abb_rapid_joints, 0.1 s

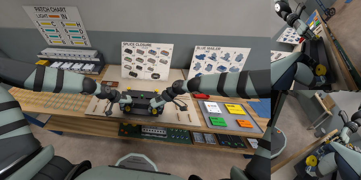R joints 138 25 27 115 -2 -36 -95, 399 -76 102, -1 0 -100, -23 97 0, 20, tips 13 16 104, 12 62 105, 6 36 62, -9 34 55. L joints 143 32 29 130 9 -5 -66, 402 85 104, 0 0 -100, -42 91 0, 20, tips 12 -17 104, 13 -62 105, 6 -37 62, -8 -34 56. Torso joints 674. Base. Head 6 49. Camera 132 9 584, 65 7 -75, 10 -99 0
T_ROB_R: MoveAbsJ [137.9,24.7,27.0,115.0,-1.5,-35.6,-95.0], vmax, fine, tool0;
T_ROB_R: g_MoveTo 20.5;
T_ROB_R: Set_thumb [12.8,16.4,104.4];
T_ROB_R: Set_index [12.4,62.5,104.9];
T_ROB_R: Set_middle [5.7,36.4,62.3];
T_ROB_R: Set_ring [-8.7,34.2,55.1];
T_ROB_L: MoveAbsJ [143.5,31.8,28.8,129.9,8.6,-5.2,-66.4], vmax, fine, tool0;
T_ROB_L: g_MoveTo 20.1;
T_ROB_L: Set_thumb [12.4,-16.7,104.3];
T_ROB_L: Set_index [12.9,-62.3,105.2];
T_ROB_L: Set_middle [5.5,-36.6,61.9];
T_ROB_L: Set_ring [-8.3,-33.5,55.5];
Set_torso [674.0];
Set_base [0.0,0.0,0.0];
Set_head [5.9,48.8];

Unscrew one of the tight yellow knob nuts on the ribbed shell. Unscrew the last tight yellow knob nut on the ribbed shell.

T_ROB_R: MoveAbsJ [142.0,29.3,27.3,125.6,3.2,-14.8,-76.2], vmax, fine, tool0;
T_ROB_R: g_MoveTo 20.9;
T_ROB_R: Set_thumb [12.1,16.3,104.5];
T_ROB_R: Set_middle [5.7,36.4,62.4];
T_ROB_R: Set_ring [-8.8,33.6,54.7];
T_ROB_L: MoveAbsJ [139.6,30.2,28.1,120.2,3.4,-26.0,-88.3], vmax, fine, tool0;
T_ROB_L: g_MoveTo 20.6;
T_ROB_L: Set_thumb [12.4,-16.8,104.3];
T_ROB_L: Set_index [12.9,-62.0,105.2];
T_ROB_L: Set_middle [5.5,-36.2,61.7];
T_ROB_L: Set_ring [-8.3,-33.6,55.7];
Set_base [0.1,0.0,0.0];
